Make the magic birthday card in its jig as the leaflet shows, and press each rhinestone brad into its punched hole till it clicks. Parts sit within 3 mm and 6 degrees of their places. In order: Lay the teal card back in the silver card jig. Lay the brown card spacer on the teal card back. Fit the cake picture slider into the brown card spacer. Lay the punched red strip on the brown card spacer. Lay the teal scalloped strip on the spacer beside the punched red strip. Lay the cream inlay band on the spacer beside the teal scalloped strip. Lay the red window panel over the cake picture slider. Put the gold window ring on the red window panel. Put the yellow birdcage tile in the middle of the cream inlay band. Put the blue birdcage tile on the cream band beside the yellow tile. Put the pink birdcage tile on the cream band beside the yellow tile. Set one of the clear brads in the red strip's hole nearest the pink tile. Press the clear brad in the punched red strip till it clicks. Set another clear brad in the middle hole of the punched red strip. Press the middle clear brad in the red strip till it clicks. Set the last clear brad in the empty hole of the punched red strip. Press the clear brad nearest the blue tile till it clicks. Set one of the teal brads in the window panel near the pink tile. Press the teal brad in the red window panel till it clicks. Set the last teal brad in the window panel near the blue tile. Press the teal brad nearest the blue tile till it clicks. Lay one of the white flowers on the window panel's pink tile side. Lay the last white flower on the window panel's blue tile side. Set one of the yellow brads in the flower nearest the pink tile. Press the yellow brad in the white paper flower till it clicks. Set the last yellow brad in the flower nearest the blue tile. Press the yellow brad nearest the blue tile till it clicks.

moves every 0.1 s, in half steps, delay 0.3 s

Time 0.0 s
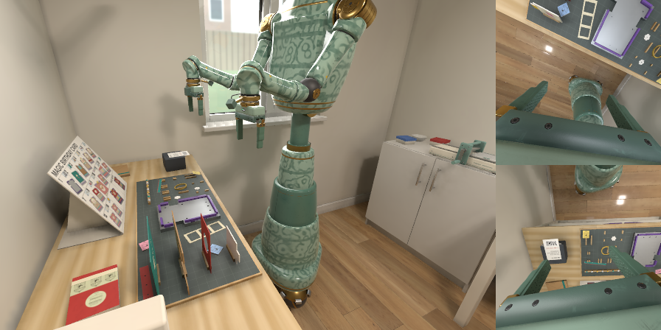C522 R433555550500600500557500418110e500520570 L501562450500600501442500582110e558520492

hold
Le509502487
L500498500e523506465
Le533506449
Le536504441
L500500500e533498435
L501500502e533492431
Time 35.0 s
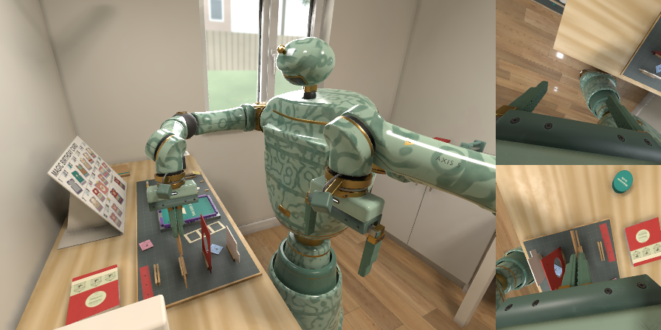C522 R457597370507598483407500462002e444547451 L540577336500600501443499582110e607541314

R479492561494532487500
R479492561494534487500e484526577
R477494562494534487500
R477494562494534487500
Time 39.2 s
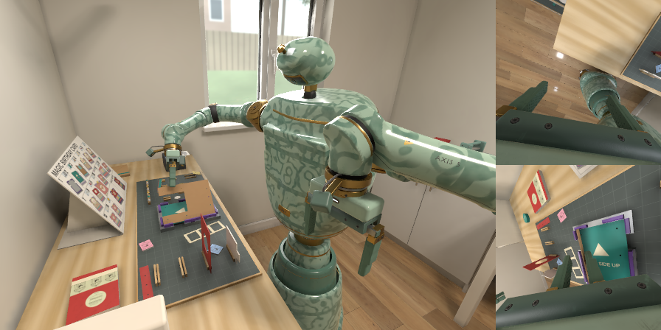C522 R429606446509578438468562572026e459553544 L540577336500600501443500582110e607541314

R488538526
R489546528
R490546525
R492544520
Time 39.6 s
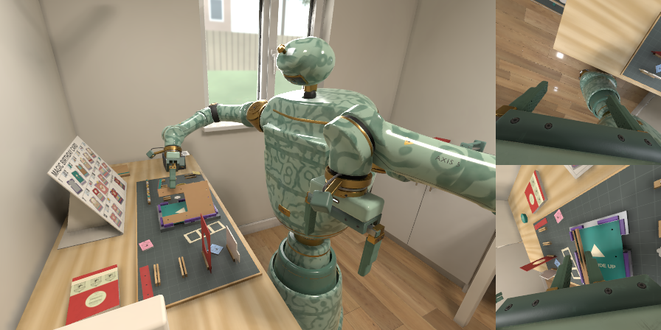C522 R428609448509578438468562572026e459553544 L540577336500600501443500582110e607541314

R494540516
R496536511
R497532508
R497524508
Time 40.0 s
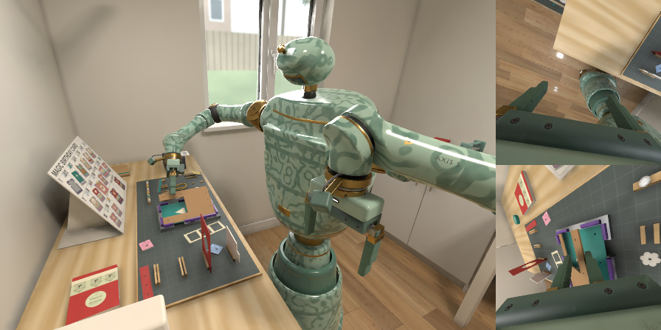C522 R426619453509577437468562572026e460554545 L540577336500600501443500582110e607541314

R497520508
R497514508
R496508511
R496504511
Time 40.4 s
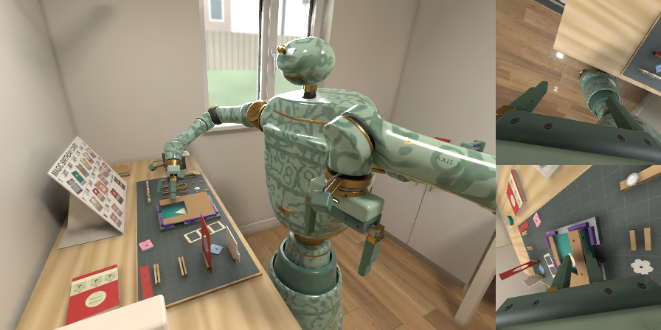C522 R425626455509577437468562572026e460556544 L540577336500600501443500582110e607541314

R496502511
R496496511
R496492511
R498492505
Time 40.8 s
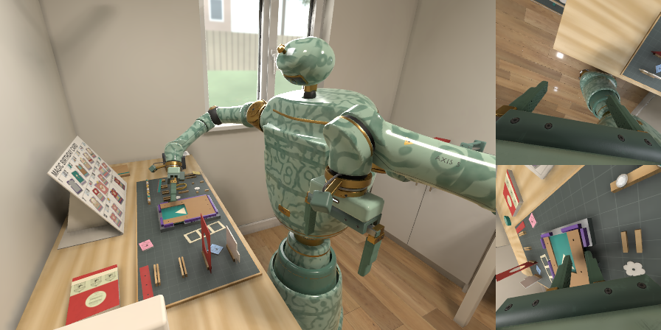C522 R425628457509578437468562572026e460556545 L540577336500600501443500582110e607541314

hold
R500498500
hold
R502496499501500502500
